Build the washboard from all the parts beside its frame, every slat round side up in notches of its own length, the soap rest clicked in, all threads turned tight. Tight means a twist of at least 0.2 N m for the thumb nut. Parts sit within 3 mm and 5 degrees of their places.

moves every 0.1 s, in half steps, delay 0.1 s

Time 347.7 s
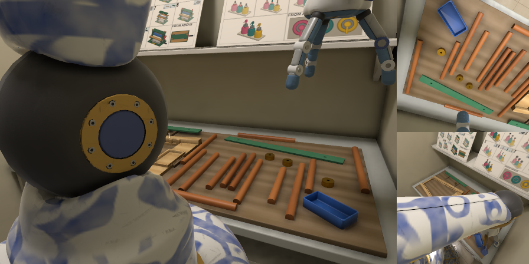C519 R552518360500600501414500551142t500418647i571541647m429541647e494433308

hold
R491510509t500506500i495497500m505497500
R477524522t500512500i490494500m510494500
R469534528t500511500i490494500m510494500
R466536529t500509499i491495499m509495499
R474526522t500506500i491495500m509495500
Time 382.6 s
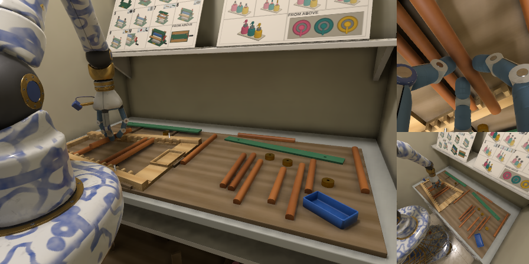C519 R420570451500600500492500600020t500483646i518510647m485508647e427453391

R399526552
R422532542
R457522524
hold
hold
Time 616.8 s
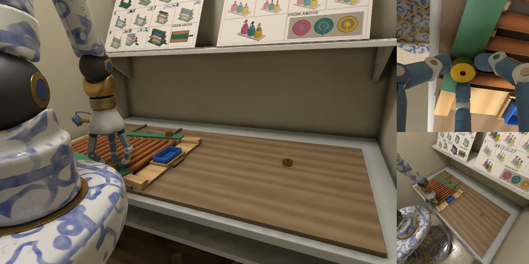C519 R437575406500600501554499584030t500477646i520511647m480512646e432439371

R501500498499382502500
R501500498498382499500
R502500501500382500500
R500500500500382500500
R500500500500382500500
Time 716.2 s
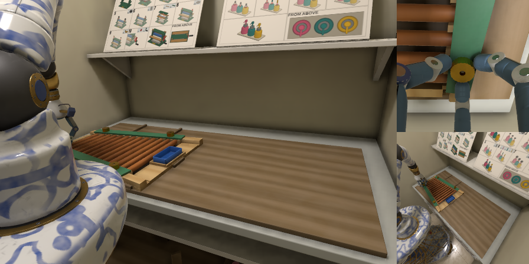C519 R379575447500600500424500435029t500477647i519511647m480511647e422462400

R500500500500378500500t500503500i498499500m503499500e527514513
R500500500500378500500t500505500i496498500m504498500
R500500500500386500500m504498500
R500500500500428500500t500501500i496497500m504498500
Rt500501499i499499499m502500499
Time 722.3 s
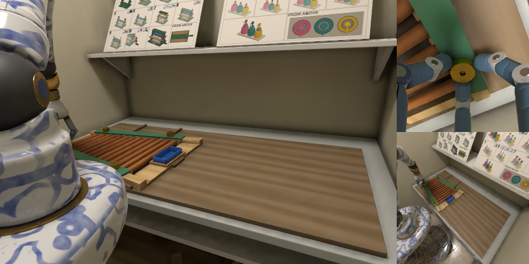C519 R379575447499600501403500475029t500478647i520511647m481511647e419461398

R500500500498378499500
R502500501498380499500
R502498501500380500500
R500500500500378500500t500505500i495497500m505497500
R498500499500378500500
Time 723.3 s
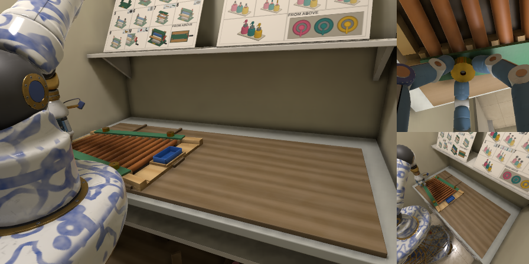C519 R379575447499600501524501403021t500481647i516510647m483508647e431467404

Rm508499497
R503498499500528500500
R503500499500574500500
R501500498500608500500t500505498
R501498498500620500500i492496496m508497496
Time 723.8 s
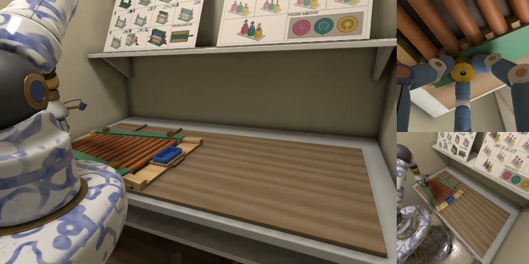C519 R379575447499600501490501401021t500481647i517509647m484509647e430466403

R503498499500624500500t500506497i491496496m509496496
R503500499500624500500t500507497
R501500498500624500500
R501498498499622502500t500506498i491495496
R501498498499622502500
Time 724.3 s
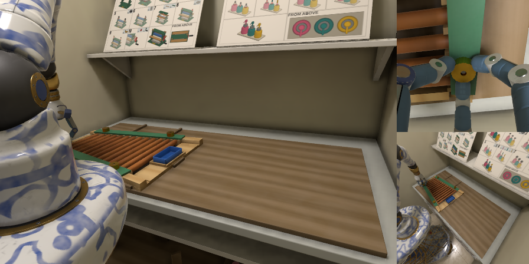C519 R379575447500600501406500467021t500482646i516509647m484509647e421462399

R501498498500622500500
R498498499500622500500
R498500499500622500500e459492480
R500500500500622500500
R500498500500620500500
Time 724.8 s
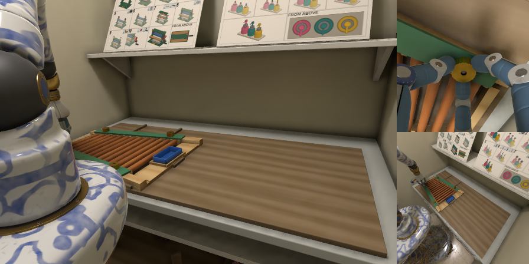C519 R379575447499600501429499570021t500482647i517509647m484509647e411459395

R500498500502620501500
R498500499502622501500
R498500499500622500500
R500500500499622502500
R499500502500622500500
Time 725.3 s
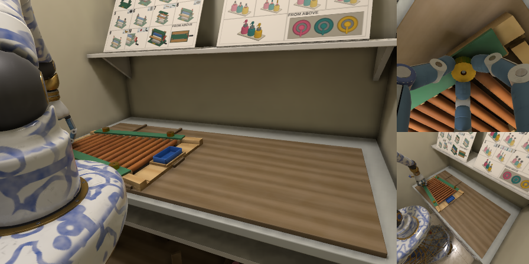C519 R379575447499600501531500595021t500482647i517509647m484509647e402459390

R499498502500622500500i490496495
R499498502502620501500
R500500500502622501500
R500500500500622500500
R502498501500622500500
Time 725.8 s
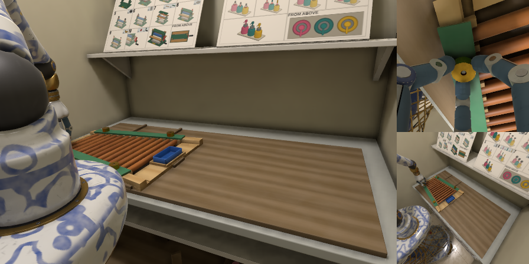C519 R378576447499600501600501502021t500482647i517509647m484509647e391461385

R502498501500622500500t500503499i495498498m504498498
R502500501500622500500t500499500i499500500m500499500
R502500501500594500500i501501500m499501500
R500498500500548500500t500498500i501501500m499501500
R500500500t500498500i502501500m498501500
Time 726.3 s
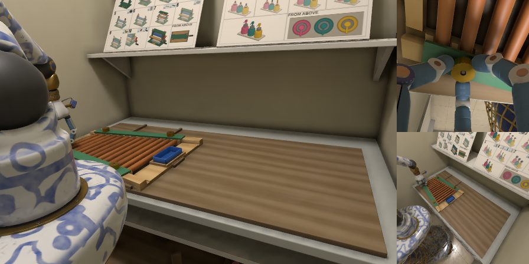C519 R378576447499600501566501425024t500480647i518510647m483510647e385464382

Rt500498500i502501500m498501500
hold
R501500498501474498500
R501500498501428498500
R500498500500396500500e524488511
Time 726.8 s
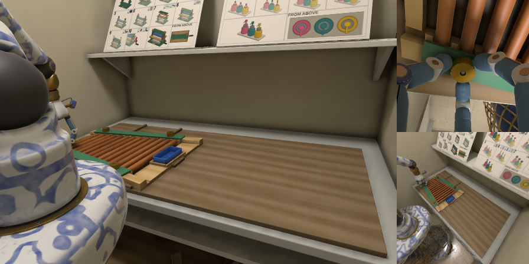C519 R379576447500600501581501441028t500478647i520511647m481511647e386463383

R500498500500386500500
R500500500500382500500
R500500500500382500500
R502498501500382500500
R501498498500384500500
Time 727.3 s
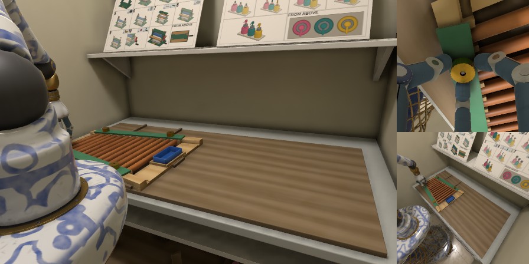C519 R379576447499600501591500542028t500478647i520511647m481511647e394460387

R500500500500384500500
R500500500501384498500
R502500501501384498500
R501500498498384499500
R500500500498382499500
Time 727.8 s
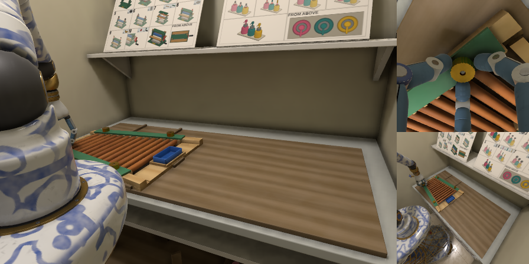C519 R379575447499600501507499600028t500478647i520511647m481511647e403459391

R500500500500382500500
R500498500500384500500
R502498501500384500500
R500500500501384498500
R501500498501384498500
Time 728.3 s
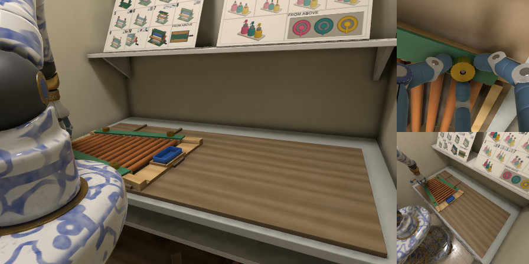C519 R379575447499600501415498553028t500478647i520511647m481511647e412459395

R501500498498384499500
R502500501498384499500
R499500502500384500500
R500500500500382500500e526510512
R500500500500384500500
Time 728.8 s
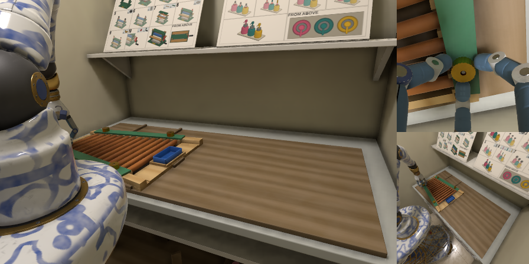C519 R379575447499600501413500451028t500478647i520511647m481511647e421462399

R500498500501384498500
R500500500501384498500t500506500i495497500m505497500
R501500498500382500500
R500500500500408500500t500506500i495497500m505497500
R500500500500454500500t500503498i497499498m504499498
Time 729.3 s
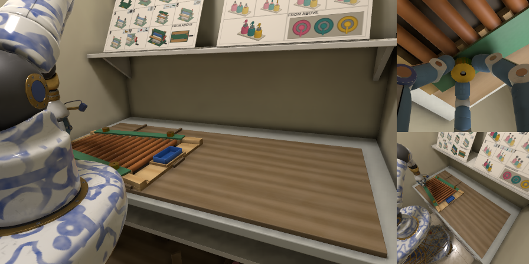C519 R379575447500600501489501401023t500481648i517509647m482509648e427465402

Rt500506497i494497497m509496496
Rt500508496i491495495m512495494
Rm511495495
R501498498500526500500
R501498498500572500500i492496496m510495495
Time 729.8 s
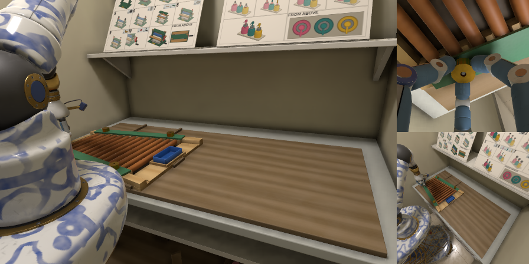C519 R379575447500600501494501400021t500482647i516508647m484510647e429465403

R501500498500604500500
R500500500500616500500
R500498500499618502500
R500498500501616503500
R501498498500616500500t500507497i490498496m509493495
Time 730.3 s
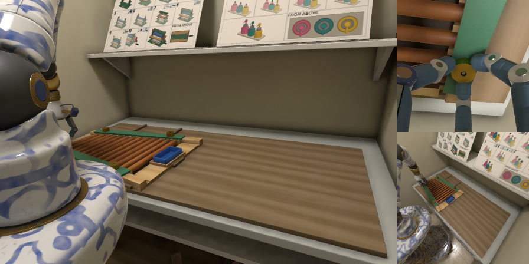C519 R379576447499600501417500444021t500483647i517508646m484510647e422462400

R498498499500616500500
R498500499500616500500
R500498500500616500500
R500498500500616500500
R500500500502616501500
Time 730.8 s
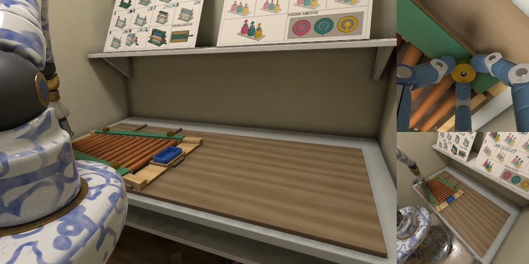C519 R379576447500600501416499554020t500482647i517508646m484510647e412459395

R500500500501616503500
R499498502499616502500
R499498502500618500500i490499496m508493495
R502500501500616500500
R502500501500616500500
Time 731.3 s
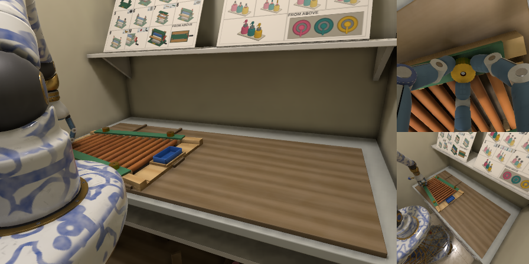C519 R379576447499600501497499600021t500482647i516509646m483509647e405459392

R502498501500616500500
R502498501502616501500
R502500501502616501500
R502498501500592500500
R503498499500546500500
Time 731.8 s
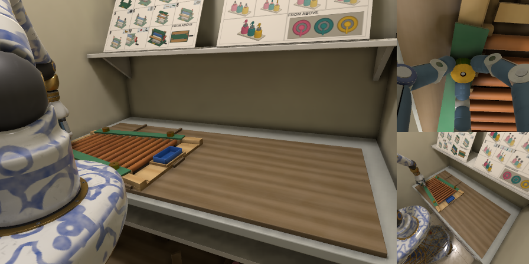C519 R378576447499600501588501547021t500482647i517508646m484510647e395460387

hold
hold
R503498499500524500500t500509496i488499496m510491495
R503500499500548500500t500513494i483496492m515489491
R503500499500558500500i482496492m516488491
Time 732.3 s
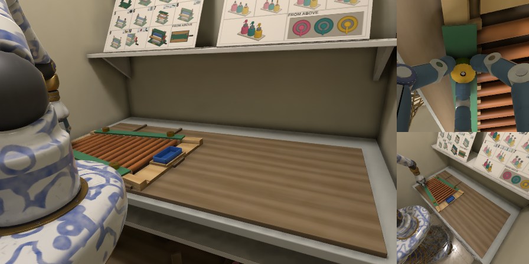C519 R379576447499600501597501526020t500482647i517507646m484510646e394461386

R500500500500556500500t500514493m516487490
R502500501500538500500i480499492
Rm513483491
Rt500513494i479501492m512482491
hold
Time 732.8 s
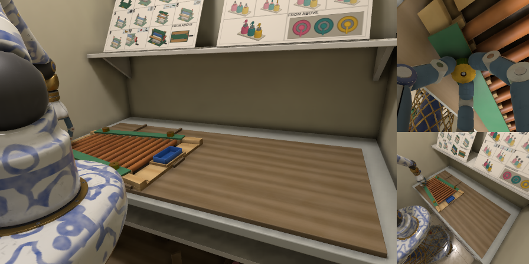C519 R378576447499600501600501499020t500483646i518506646m486513646e391461385

R503500499500506500500t500515492i476500489m514479488
R503500499500534500500t500518491i473499487m517477486
R502500501500558500500i472499486m517476485
R499500502500546500500t500519490i475494487m515476486
hold
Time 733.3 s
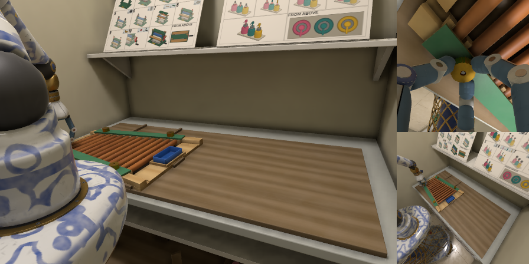C519 R379576447499600501596501473019t500482646i516509646m488513646e390462385

hold
Rm514474486
R502500501500506500500t501523488i472493484m517472482
R502500501500530500500t501526485i469490480m520470478
R501500503500550500500t501526485i468490480m521469478
R501500503500540500500m520469477
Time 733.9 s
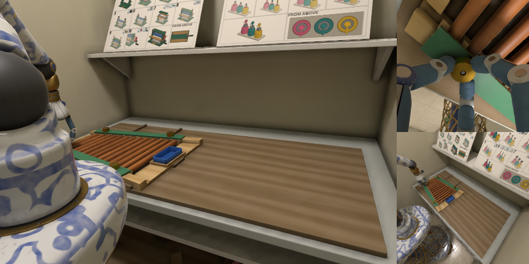C519 R379576447499600501593502463019t500482646i516509646m488513646e388462384

R501500503m520468477
hold
Rt501526485i466493480m519467477
Rt501520489i474491485m517474483
Rt500507497i490498496m507492496
Rt500499500i500501500m499500500
Rt500499500i501501500m498500500
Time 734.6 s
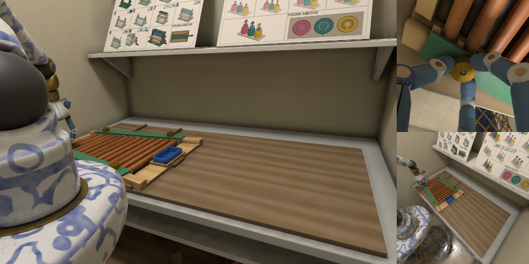C519 R379576447499600501585502448021t500481647i517507646m489515646e387463383

Rt500499500i502501500m498499500
Rt500498500i502502500m498499500
Rt500495500i505503500m494500500
Rt500493499i504504500m491500500
Rt500493499m490500500
Rm491499500
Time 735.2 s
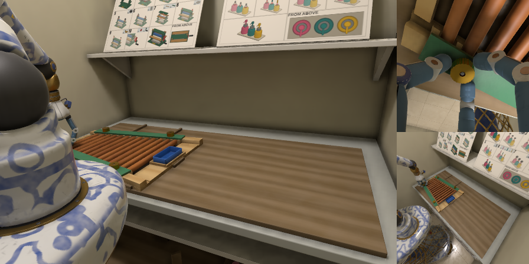C519 R379576447499600501585501447033t500475646i522511646m482516646e387463384

Rt500500501i501501500m493497500
Rt500502501m495497501
Ri500501500m501498500
Rm503500500
Rm504500500
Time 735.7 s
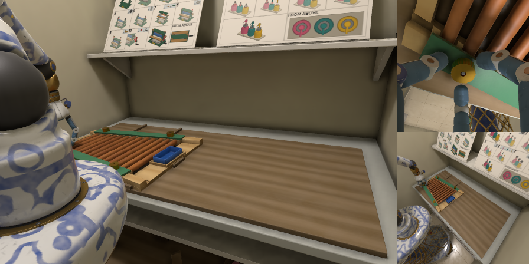C519 R379576447499600501585502447038t500473647i523512646m474513646e387463384

R501494498t500497499i503502500m499502500e494500494
R501460498t500490499i508505500m493505500
R500418500t500488500i510506500m491506500
R500380500
R500364500t500496500
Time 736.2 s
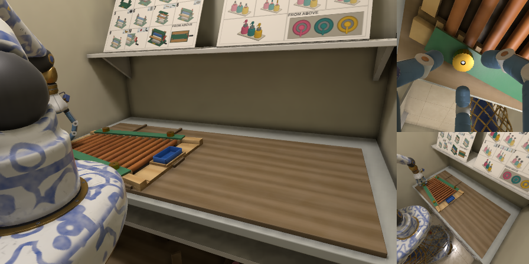C519 R379568447499600501585502447051t500466646i528516646m471517646e388459380

R501370498498500499500t500499500m498501500
R501392498
R500436500
hold
hold
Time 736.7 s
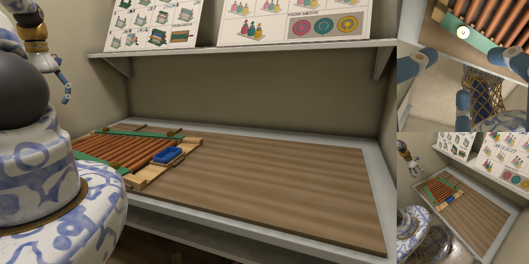C519 R379539447499600501585502447060t500462646i533519646m467519646e394449371

hold
hold
hold
hold
hold
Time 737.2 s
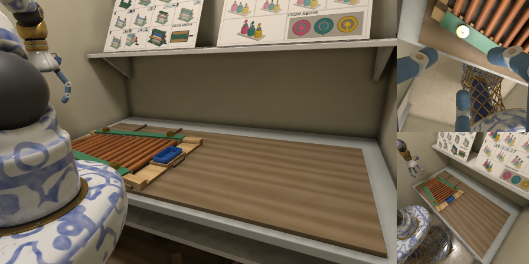C519 R379539447499600501585501447060t500462646i533519646m467519646e394449371

hold
hold
hold
hold
hold
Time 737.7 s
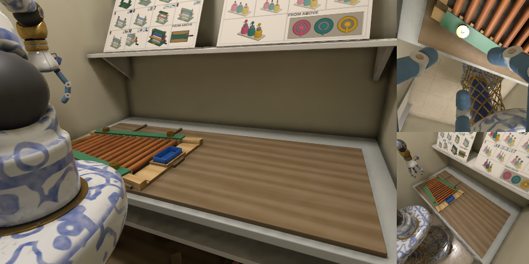C519 R379539447499600501585501447060t500462646i533519646m467519646e394449371

done
